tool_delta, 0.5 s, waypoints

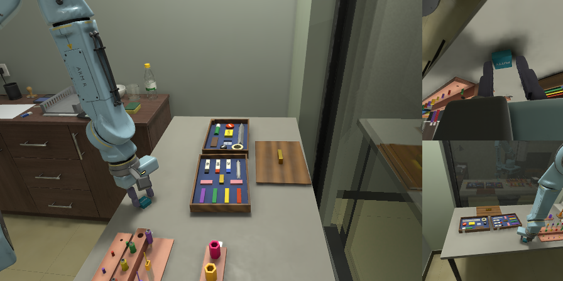R -208 463 527, 14 98 -11, 61 0 79, 34. Camera 486, -3 50 87, 100 6 0

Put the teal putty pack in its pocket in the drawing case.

R501500504500500500490
